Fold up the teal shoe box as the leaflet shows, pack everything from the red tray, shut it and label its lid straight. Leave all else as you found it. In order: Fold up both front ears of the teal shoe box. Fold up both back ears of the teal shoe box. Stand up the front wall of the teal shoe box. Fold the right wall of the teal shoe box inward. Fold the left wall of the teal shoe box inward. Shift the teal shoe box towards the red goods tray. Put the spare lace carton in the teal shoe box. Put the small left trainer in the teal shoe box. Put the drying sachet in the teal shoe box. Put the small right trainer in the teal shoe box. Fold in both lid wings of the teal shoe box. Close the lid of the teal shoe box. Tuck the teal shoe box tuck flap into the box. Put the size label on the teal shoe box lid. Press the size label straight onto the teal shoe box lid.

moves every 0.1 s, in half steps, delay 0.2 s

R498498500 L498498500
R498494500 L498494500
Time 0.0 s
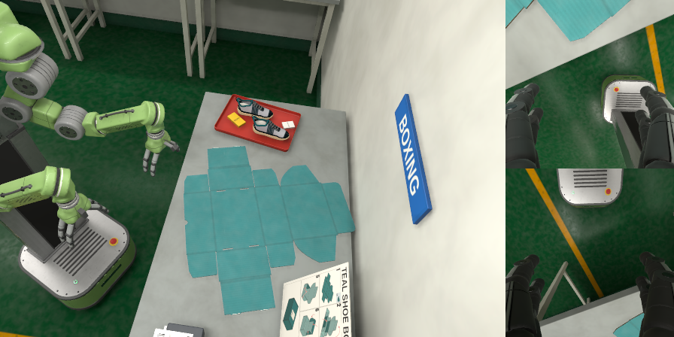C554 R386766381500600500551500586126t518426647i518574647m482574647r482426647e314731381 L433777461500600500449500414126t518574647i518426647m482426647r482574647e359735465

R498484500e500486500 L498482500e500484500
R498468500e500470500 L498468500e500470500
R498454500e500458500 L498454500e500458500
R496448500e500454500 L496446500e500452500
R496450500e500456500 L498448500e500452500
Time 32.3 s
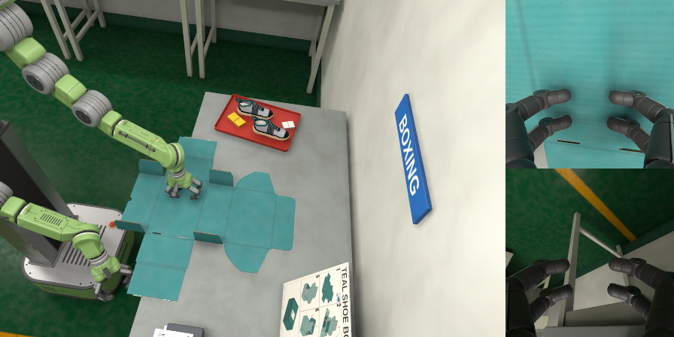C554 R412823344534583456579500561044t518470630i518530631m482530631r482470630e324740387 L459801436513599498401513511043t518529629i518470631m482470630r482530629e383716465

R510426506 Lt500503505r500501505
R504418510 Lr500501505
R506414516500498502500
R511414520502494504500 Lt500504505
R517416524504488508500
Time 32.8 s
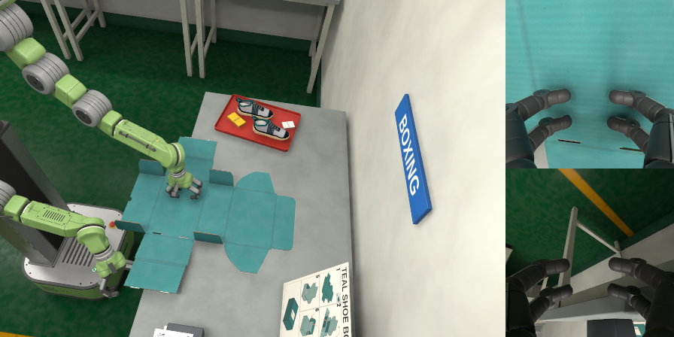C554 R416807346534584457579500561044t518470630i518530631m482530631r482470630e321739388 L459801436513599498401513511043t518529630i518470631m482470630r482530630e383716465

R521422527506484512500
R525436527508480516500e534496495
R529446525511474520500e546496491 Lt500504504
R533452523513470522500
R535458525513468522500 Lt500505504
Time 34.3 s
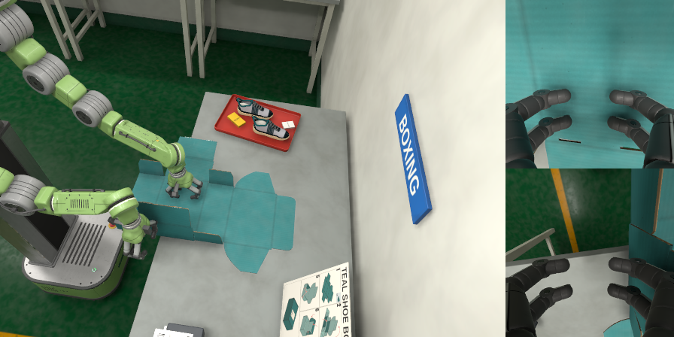C554 R434781373509599494523503597044t518470630i518530631m482530631r482470630e353728385 L459800436513599499401513511044t518530631i518470631m482470630r482531631e383716465

R508512518 Lt500504503
hold
R502504502500500500500
hold
R502500500
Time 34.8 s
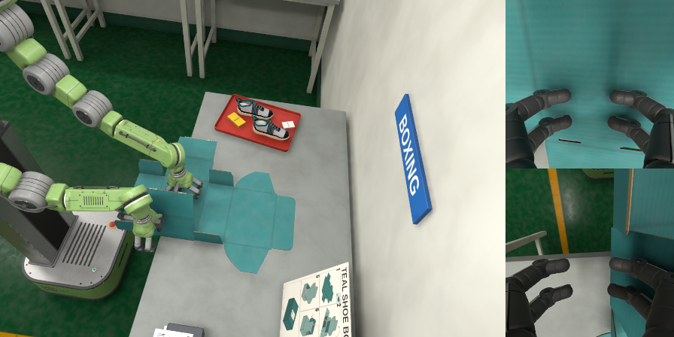C554 R437785380503600499515501599045t518470630i518530631m482530631r482470630e359726386 L459800436513599499401513511044t518530631i518470631m482470630r482531631e383716465

R494490498 Lr500500503
R484478494
R464460489
R444450483500498502500 Lr500499504
R421458480500496504500 Lt500503504
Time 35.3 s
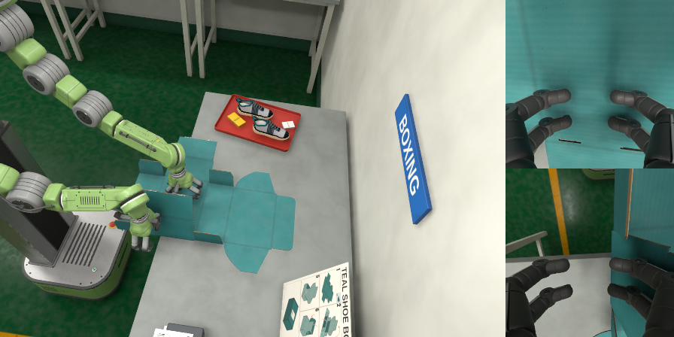C554 R433780379503600499515501599045t518470630i518531631m482530631r482470630e355727386 L459801436512599499401512511044t518531630i518470631m482470630r482531630e383716465

R409474480502496504500e426516498
R410486496502494502500i500499500e418518504
R420494518502490498500e418516510
R439502556500488494500e420514516
R454506585500486488500e424518516 Le490512502
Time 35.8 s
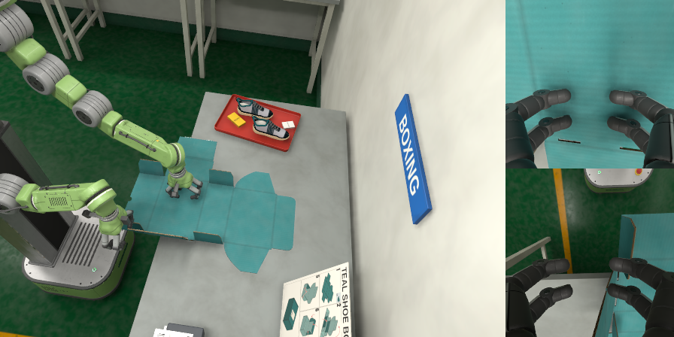C554 R413773377504600500511500599045t518470630i518530631m482530631r482470630e340730385 L459801436513599499401513511043t518530630i518470631m482470630r482530630e383716465

R463508601500486486500
R465510601500486484500
R465510601502486484500
R465512601502486482500
R471522597503484480500
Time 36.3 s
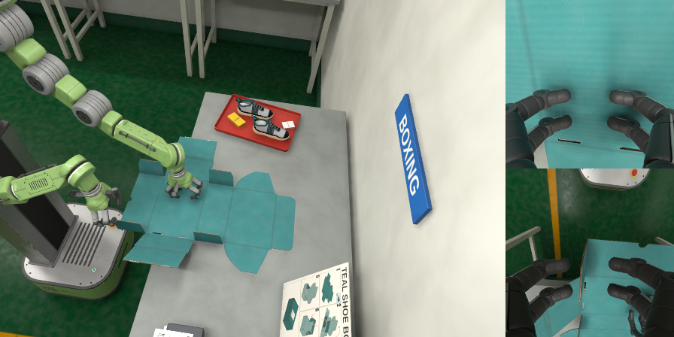C554 R401774399517599500498500600044t518470630i518530631m482530631r482470630e320734388 L459801436513599499401513511043t518530630i518470631m482470630r482530630e383716465

R476536591505484480500 Lt500505504
R486558580507484476500
R494578572507482472500
R498588568509480470500
R500590568509480470500 Lt500505505
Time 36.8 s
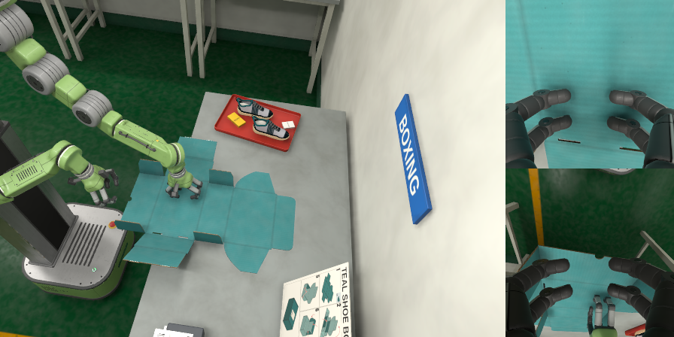C554 R394783423535593506485499599044t518470630i518530631m482530631r482470630e308735382 L459801436513599499401513511043t518530630i518470631m482470630r482530630e383716465

R500590566509482470500 Lr500500505
R500590566509482470500
R500590566509482470500
R504586564509482472500 Lr500500504
R519566548507486480500
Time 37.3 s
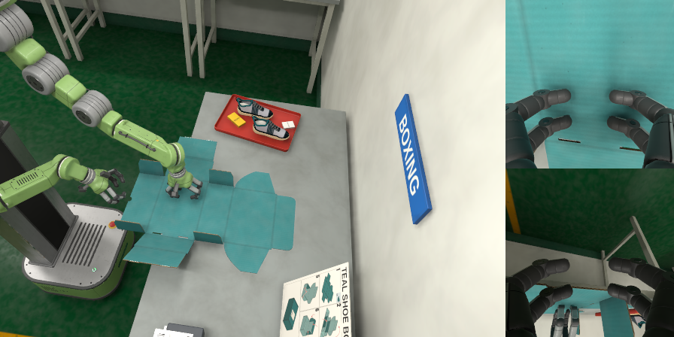C554 R394805441557580519468500595044t518470630i518530631m482530631r482470630e306738375 L459800436513599499401513511043t518530631i518470631m482470630r482530631e383716465

R537540527506490488500 Lt500506504
R552514507
R552494497502498498500
R532464497
R510440500
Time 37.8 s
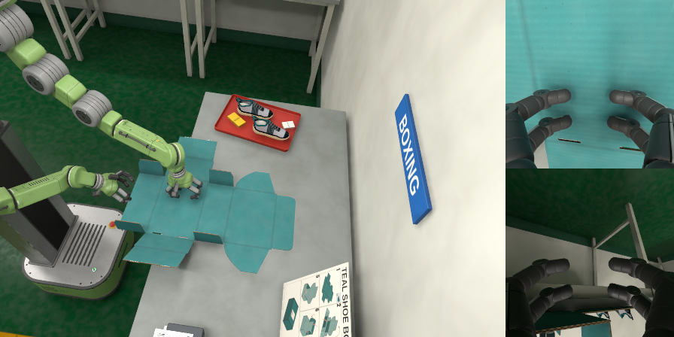C554 R402816449565570529460500592044t518470630i518530631m482530631r482470630e312740382 L459800436513599499401513511044t518530631i518470631m482470630r482530631e383716465

R506426500 Lt500505503r500500503
R514424500r500499501
R528426497
R538432497
R550440497 Lt500506504
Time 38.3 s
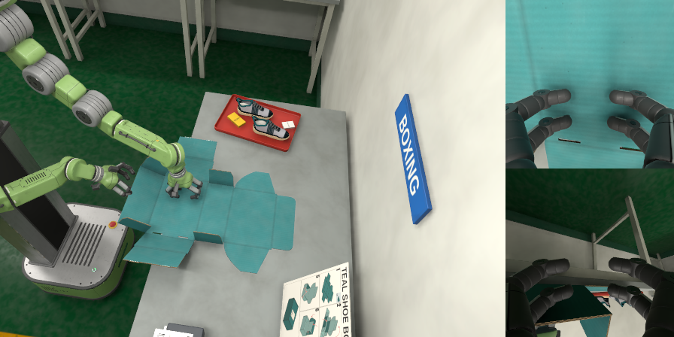C554 R404800449565570529460499592044t518470630i518530631m482530631r482471631e309739379 L459801436513599499401513511043t518530631i518470631m482470630r482530630e383716465

R558446496
R562458494r500499500
R562470494
R552480495
R538486495498500502500
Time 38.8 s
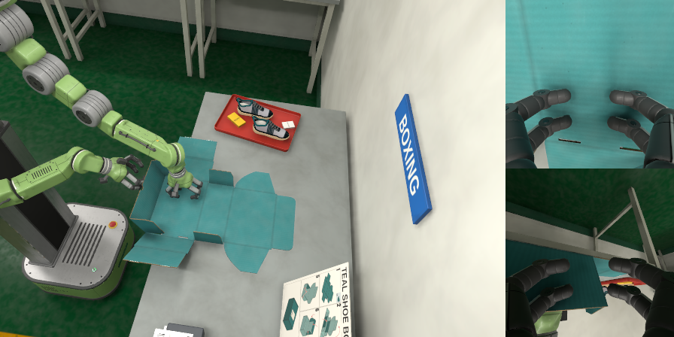C554 R418785447565570529460500592044t518470630i518530631m482530631r482471631e315739385 L459801436513599499401513511044t518530631i518470631m482470630r482531630e383716465

R516488490496506508500r500498500
R498482482494512514500
R483476474493516522500
R475470469493520528500
R471468465491522530500r500498500
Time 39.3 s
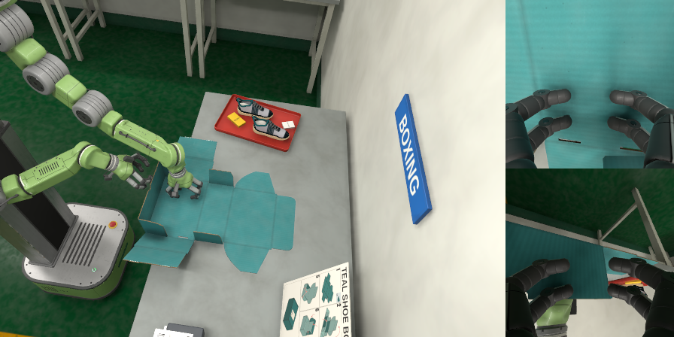C554 R421781444562575524465499594044t518470630i518530631m482530631r482471631e318738388 L459801436513599498401513511044t518530631i518470631m482470630r482531630e383716465

R473470465491522530500
R479474471493520526500r500501500 Lr500499504
R483480476495514522500r500501500
R492490486494508514500
hold
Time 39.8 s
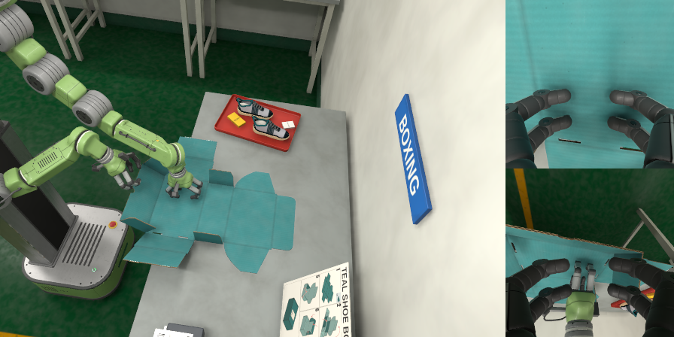C554 R414772435544589508483499599044t518470630i518530631m482530631r482470631e323735391 L459801436513599499401513511044t518530631i518470631m482470630r482531630e383716465

hold
Lt500505504
hold
hold
R504504500
R508506500
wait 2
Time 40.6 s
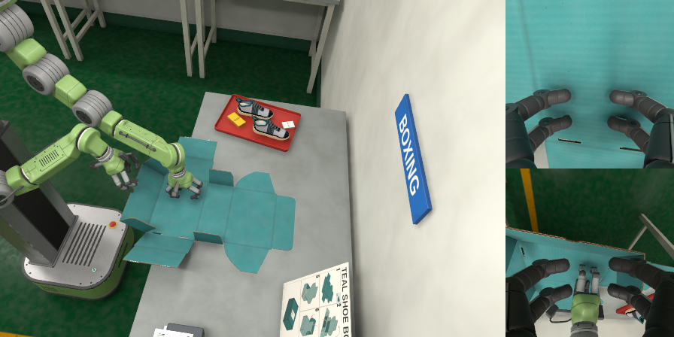C554 R413772435542590506485500599044t518470630i518530631m482530631r482470631e324735391 L459801436513599499401513511044t518530631i518470631m482470630r482531630e383716465

hold
L496518504504508498500
R504502498 L496500504508516498500r500499504
R508500486500506504500 L500470506516532498500
R511498472500514508500 L502434506522546499500
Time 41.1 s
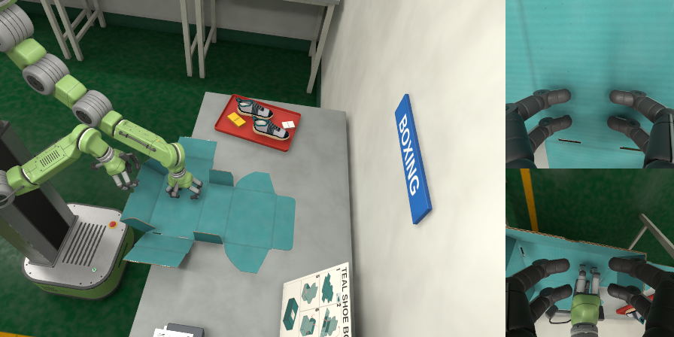C554 R414772435542590506485500599044t518470630i518530631m482530631r482470631e324735392 L459800436512599499402512513043t518530631i518470631m482470630r482530631e383716464

R515494454500522514500 L504404504524554499500t500498498r500500497
R518494439500528518500 L502398506526558501500t500496497e498488486
R530494435499528520500 L516412510526560499500t500496497
R546498441498524518500 L532432515524562495500
R573504454500514514500 L551464525518564490500t500499499
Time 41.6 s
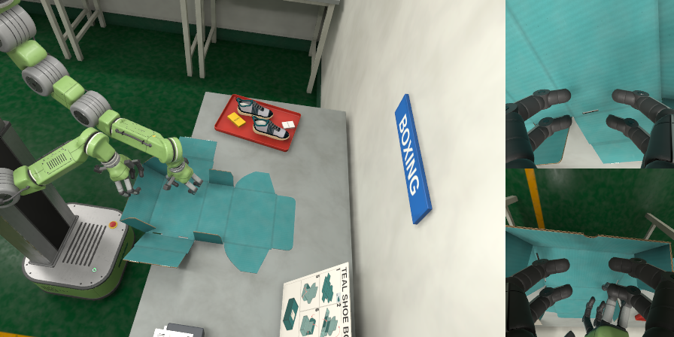C554 R418772423532595500502499600044t518470630i518530631m482530631r482470631e332733394 L461781438515598513418505557045t518532632i518470631m482470630r482529632e381714462

R593508466500506512500 L567488532510566486500
R603508475500502510500 L573500536508566484500
R601510479500500506500 L575500536506566482500
R588528492 L573500534506568482500
R568550508 L569502534506564482500
